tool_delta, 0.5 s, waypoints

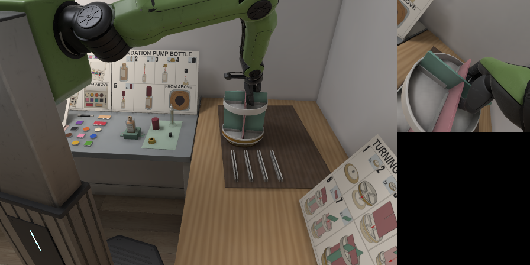R 203 487 958, 19 98 4, 15 -7 99, 17, tips 15 28 124, 24 65 125, 6 55 119, -10 40 61. Base. Camera 670, 0 55 83, 100 0 0

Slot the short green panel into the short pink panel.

R500499503500501500525t500491501i500510500m501520506r500499505 B500500500
